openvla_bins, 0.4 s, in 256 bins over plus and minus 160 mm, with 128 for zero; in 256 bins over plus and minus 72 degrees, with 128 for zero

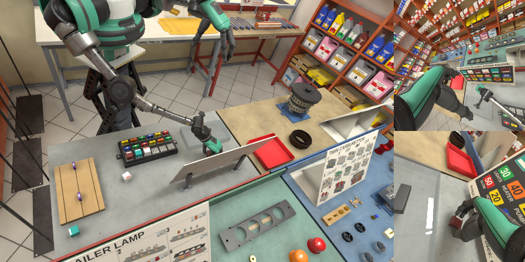R 68 111 1055, -19 66 73, 98 19 9, 34, tips 15 22 125, 24 71 125, 6 71 125, -10 40 66, -21 39 59. L 41 -256 665, -19 65 74, -86 -48 20, 96, tips 15 12 123, 21 -106 124, 4 -106 125, -13 -107 122, -28 -104 102. Base. Camera 871, 19 -65 -74

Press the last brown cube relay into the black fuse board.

128 130 130 128 128 128 27 128 132 128 128 124 128 128 124 128 128 128 128 128 128 128 128 128 128 128 128 128 255 128 128 128 128 128 128 128 128 128 128 128 128 128 128 128 128 128 128
